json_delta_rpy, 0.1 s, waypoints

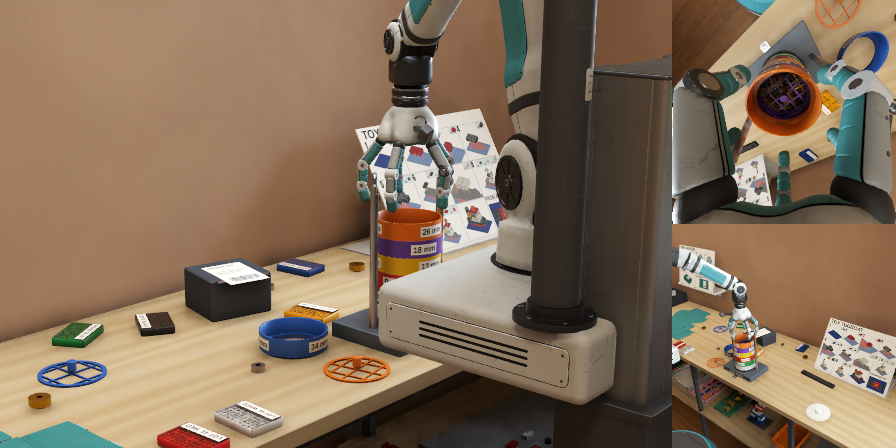R 472 -237 238, 0 0 -100, 100 -2 0, 123, tips 0 -69 147, 66 -21 147, 41 56 147, -41 56 147, -66 -22 147. Base. Camera -637 1180 646, 65 -72 -25, -74 -67 0

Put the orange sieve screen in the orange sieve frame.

{"arm": {"position": {"x": -0.1, "y": 0.0, "z": 10.0}, "rotation": {"roll": 0.0, "pitch": -0.1, "yaw": 0.0}, "grip": 0.75, "thumb": {"thumb_x": 0.0, "thumb_y": 6.0, "thumb_z": 0.0}, "index": {"index_x": -3.0, "index_y": 1.0, "index_z": 0.0}, "middle": {"middle_x": -2.0, "middle_y": -2.0, "middle_z": 0.0}, "ring": {"ring_x": 2.0, "ring_y": -2.0, "ring_z": 0.0}, "little": {"little_x": 3.0, "little_y": 1.0, "little_z": 0.0}}, "base": {"forward": -0.1, "left": -0.5, "turn_left": 0.0}}
